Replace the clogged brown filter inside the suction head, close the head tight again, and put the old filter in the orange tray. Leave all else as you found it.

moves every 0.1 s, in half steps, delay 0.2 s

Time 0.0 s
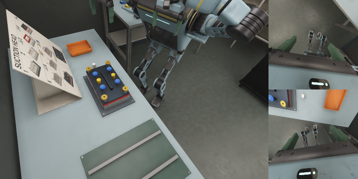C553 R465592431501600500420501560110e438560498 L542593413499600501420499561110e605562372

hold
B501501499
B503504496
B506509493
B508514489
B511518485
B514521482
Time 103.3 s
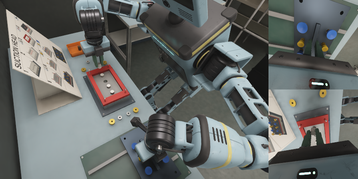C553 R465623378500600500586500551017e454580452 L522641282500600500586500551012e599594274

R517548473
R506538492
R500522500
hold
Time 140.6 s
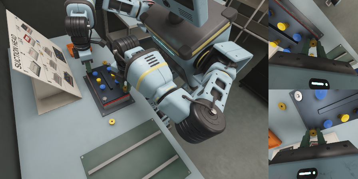C553 R452629376500600500529500404024e455576452 L498628348500600500580501440023e549587290

R499504502502610501500 L501502498500610497500e498510499
R499504502502610501500 L501502498500610497500
R499504502502606501500 L501502498500604497500
R499504502502582501500 L501502498500582500500
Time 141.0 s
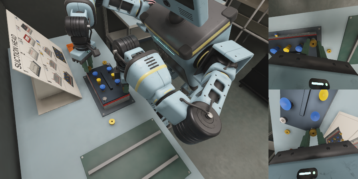C553 R452629376501600500448500414024e456572452 L498628348500600500509500400023e548590290

R499504502502552501510 L501502498500552500510
R499504502502508501509 L500502500498508499509e500496500
R500500500500468500500 L500502500498468499500e506472499
R500498500500430500500e497508500 L499500502500430500500e510462500
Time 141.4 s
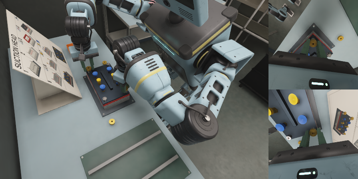C553 R452629376500600500408500460033e457570452 L498628348499600500450500414023e548593290

R500498500500404500500 L499500502502404501500
R500500500500392500500 L500500500500392500500e504482501
R500500500500390500500 L501500498500390500500
R500500500500390500500 L500498500499390502500e507478500
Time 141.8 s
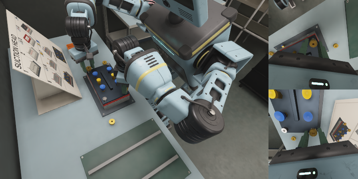C553 R452629376500600500436500423033e456572452 L498628348500600500494500400032e549587290

R500500500501392498500 L500500500499392502500
R501500498501390498500 L500498500499390502500
R501500498500390500500e497508498 L500500500500390500500e506482502
R500502500500390500500 L500502500500390500500
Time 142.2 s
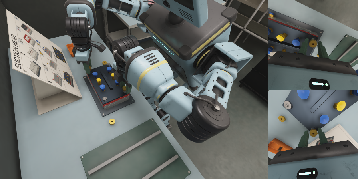C553 R452629376500600500503500400033e455576452 L498629348500600500562500421032e550583290

R500500500500390500500 L500500500500392500500
R500500500500392500500 L500500500500392500500e505480503
R500500500500392500500 L500500500499390502500
R500500500501392498500 L500498500499392502500
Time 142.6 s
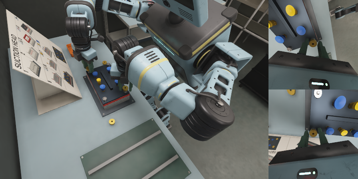C553 R452629376500600500583500444033e454579452 L498629348500600500600500503032e551580290

R500500500501394498500e498508499 L500500500500394500500
R500500500500394500500 L500500500500394500500
R500500500498390499500 L500500500500392500500
R500500500501390498500 L500500500500390500500
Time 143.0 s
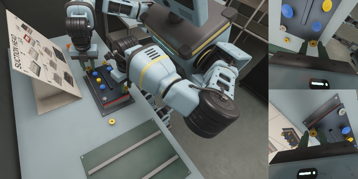C553 R452629376500600501598500521033e453582451 L498628348500600500566500575032e552576291

R500500500500392500500e498508499 L500500500499390502500
R500500500500390500500 L500500500499390502500e507472507
R500500500500390500500 L502500501500392500500
R500500500501392498500 L500500500500392500500
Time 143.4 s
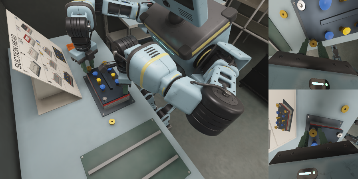C553 R452629376500600500550500586033e453584451 L498629347500600500489500599032e553573292

R500500500501392498500 L500500500500390500500e503478510
R500500500500390500500 L500498500500390500500
R500500500500390500500e500504500 L500500500499392502500e507472510
R500502500500390500500 L500500500499392502500
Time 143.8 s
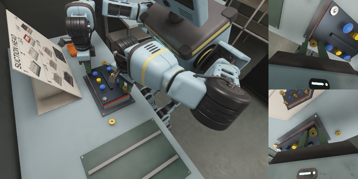C553 R452629376500600500470500596033e452586451 L498629348500600500419500559032e554568294

R500500500500394500500 L500500500500394500500
R500500500501416498500 L500500500500414500500e505478511
R500500497500442500500 L500500500500442500500
R500500500500468500500 L500500500500470500500
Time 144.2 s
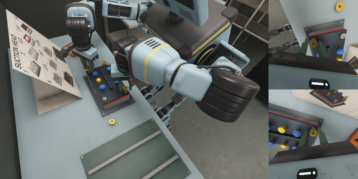C553 R452629376500600500414500551033e452588451 L498628348500600500400500491032e555563296

L500500500500490500500
R500500500
hold
R500500500500502500487 L500500500500502500487
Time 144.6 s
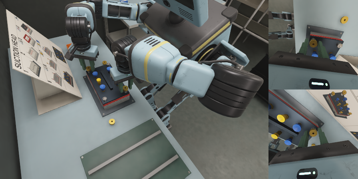C553 R452629376500600500401500516033e452589451 L498628348500600500411500455032e556560297

R500498500500518500500 L500500500500518500500
R500498500500540500500 L500498503500540500500
R500498500500568503500 L500498503500570500500
R500498500499594502493e502486501 L500498503500594500493e491542481
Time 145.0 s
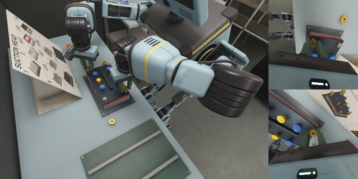C553 R452629376500600500402500522025e452589451 L498628347500600500409500460025e556561297

R502498501500608500500 L502498501501608498504
R502498501500610500500 L502498501501610498500
R502498501499608502500 L502498501501610498500e493524493
R502498501499610502500 L502498501501610498500
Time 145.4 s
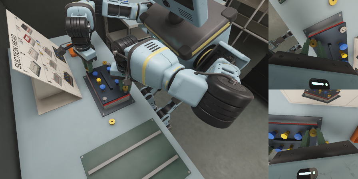C553 R452629376500600501435500576024e452587451 L498628347500600500403500523024e554568294

R502498501499610502500 L502498501501610498500
R502498501500608500500e502486501 L502498501501608498500e496518495
R502498501500608500500 L502498501501608498500
R500498500499610502500 L502498501500610500500
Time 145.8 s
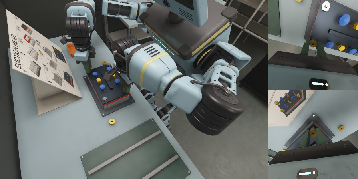C553 R452629376500600500513500599023e452585451 L498628348500600500452500588024e552574292

R500498500499608502500 L500500500500608500500e496512499
R500498500499606502500 L500500500500606500504e500500500
R500498500499608502500 L500500500500606500500
R500498500500608503500e504482501 L500500500501608498500
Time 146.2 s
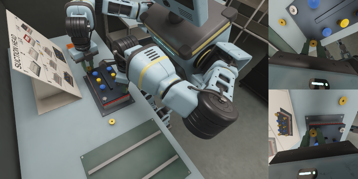C553 R452629376500600500581500558023e453583452 L498628348500600500532500595023e551577291

R500498500500608503500 L500500500501610498500
R500498500499610502500 L502500501501610498500e497514498
R500498500499610502500 L502500501501608498500
R500498500500610503500 L502500501501608498500
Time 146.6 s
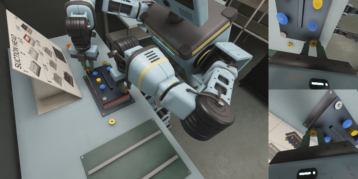C553 R452629376500600500598500480023e454580452 L498628348500600500591500541023e551581290

R500498500500610503500e506482499 L502500501501610498500e494514501
R499498502500610503500 L502500501500610497500
R499498502500610503500 L502500501500610497500
R499498502500610503500 L502500501500610497500
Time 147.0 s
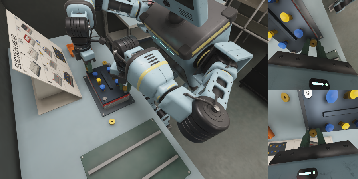C553 R452629376500600500551500414023e454577452 L498628348499600500592501461023e550584290

R499498502502610501500e508478499 L502500501500610497500e493512500
R499498502500608500500 L502500501500610497500
R499498502500610503500 L502500501500610497500
R499498502500608503500 L502500501500608497500e498508499
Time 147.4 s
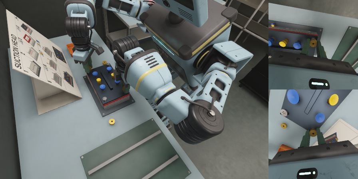C553 R452629376500600500471500404023e455574452 L498628348500600500534500406023e549588290

R499498502500588500500 L502500501501588498500
R498498503500560500510 L502500501501560498510
R498498503500518500509 L502500501500518500509
R500500500500476500500 L500500500500476500500
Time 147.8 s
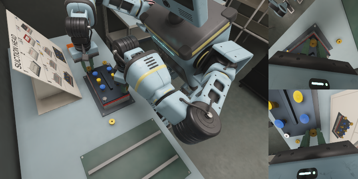C553 R452629376500600500413500451023e457570452 L498629348500600500458500409023e548590290

R501502498500436500500 L501500498500436500500
R500500500500406500500e496510499 L500500500500406500500e503486500
R500500500501394498500 L500500500500392500500
R500500500500392500500 L500498500500390500500
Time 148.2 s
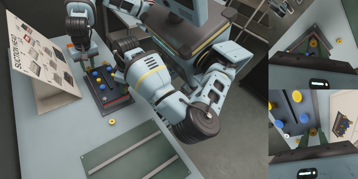C553 R452629376500600500420500440032e456571452 L498629348500600500471500404032e548590290

R500502500500390500500 L500500500500390500500e504482501
R500500500500390500500 L500500500499390502500
R501500498500390500500 L500500500499390502500
R502500501501392498500 L500500500500390500500e504484501
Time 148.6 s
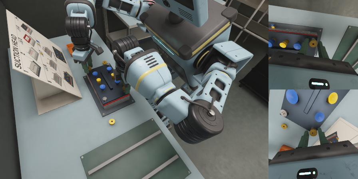C553 R452629376500600500489500401032e455575452 L498628348500600500550500413032e549587290

R500500500501390498500 L500500500500390500500
R500500500500390500500e498508499 L500500500499390502500e504482501
R500500500500390500500 L500500500499390502500
R500500500500392500500 L500498500500390500500e505478503
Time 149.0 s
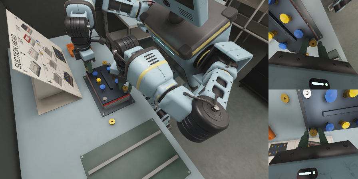C553 R452629376500600500566500425032e454578452 L498628348500600500598500479032e550584290

R500500500500392500500 L500500500500390500500
R500500500500390500500 L500500500499390502500
R500500500501390498500e498508499 L500500500499390502500e506480502
R500500500501390498500 L500500500500390500500
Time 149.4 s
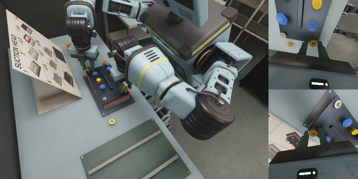C553 R452629376500600500600500498032e453581452 L498629348500600500581500559032e551579291

R501500498500390500500 L500498500502390501500e507478505
R500502500500390500500 L500500500500390500500
R500500500501392498500 L500500500499390502500
R500500500501392498500e498506499 L500500500499392502500e508474506
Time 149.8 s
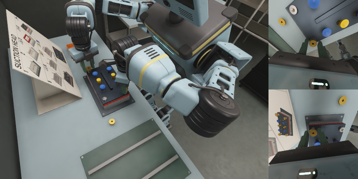C553 R452629376500600500568500573032e453583451 L498628348500600500510500599032e552575291

R500500500500390500500 L500500500500390500500
R500498500500390500500 L500498500500390500500
R500500500501390498500 L500500500500390500500e507476507
R500500500501390498500 L500500500499390502500
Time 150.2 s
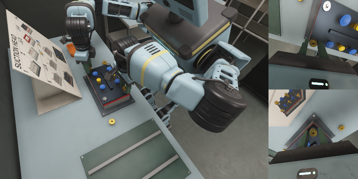C553 R452629376500600500493500600032e452585451 L498628348500600500433500575032e553570293

R500500500500390500500 L500500500499390502500
R501500498500392500500e500502500 L502500501500392500500e507474510
R500500500500412500500 L502500501500412500500
R500500500500440500500 L500500500499438502500
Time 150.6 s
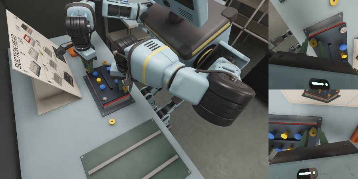C553 R452629376500600500421500561032e452588451 L498628348500600500400500500032e554565295

R500500500500468500500 L500500500500466500500
R500500500500488500500
hold
hold
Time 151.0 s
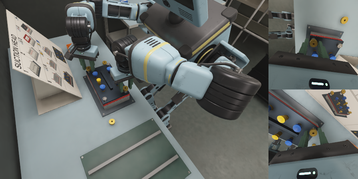C553 R452629376500600500401500517032e452588451 L498628348500600500412500453032e555562296

R500500500500520500487 L500500500500520500487
R500500500500544500500 L498500499500544500500
R500500500500574500500 L500500500500572500500e497514493
R500500500500596500500 L502500501502596501500
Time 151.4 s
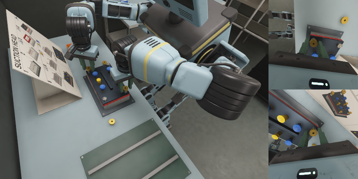C553 R452629376500600500402500522030e452588451 L498628348500600500410500457026e555562296

R500500500500606500500 L502500501500608500500e495524489
R500500500500610500495 L502500501500610500493
R500500500500610500500e502486501 L502500501501610498500e492522494
R500500500502610501500 L502500501501610498500
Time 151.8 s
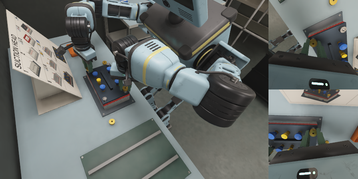C553 R452629376500600500436500577024e452587451 L498628348499600500402499522024e554567294

R500500500502610501500 L502500501501608498500
R500500500500610503500 L500500500500608497500e493520495
R500500500499610502500 L500500500500610497500
R500500500499608502500e502488504 L500500500500610497500
